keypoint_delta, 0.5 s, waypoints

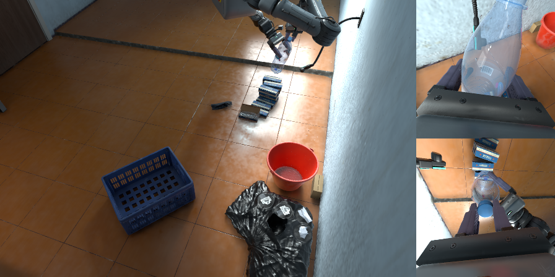R 444 885 1583, -8 93 36, -99 -10 4, 30. L 440 1001 1620, 58 58 -58, -77 14 -63, 78. Base. Camera 1398, -3 74 67, 100 5 0

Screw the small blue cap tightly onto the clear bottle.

R500500500470497501529502499 L500500499506500504497501501 B500500500
